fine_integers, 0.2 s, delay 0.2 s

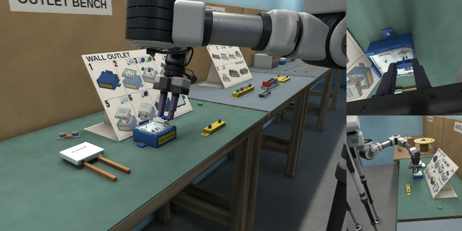R 649 -116 882, 11 31 -95, -95 31 -1, 30. Base. Camera 356 623 1139, 32 -89 -31, -94 -34 -1
64906,-11599,88249,-16812,23086,2738,2963,0,0,0

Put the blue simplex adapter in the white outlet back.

64836,-11605,87843,-16823,22894,2286,0,3,-1,0
